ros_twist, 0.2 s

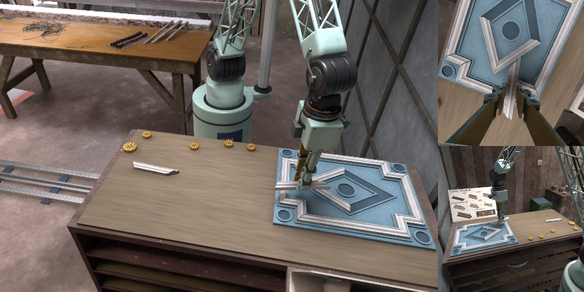R 696 42 102, -1 -2 -100, 98 -21 0, 24. Base. Camera 1277 -378 786, -74 21 -64, 26 96 1

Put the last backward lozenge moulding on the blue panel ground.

twist: {linear: {x: 0.086, y: 0.229, z: -0.002}, angular: {x: 0.02, y: -0.01, z: 0.38}}
gripper: {position: 0.015}
cmd_vel: {linear: {x: 0.000, y: 0.000}, angular: {z: 0.00}}
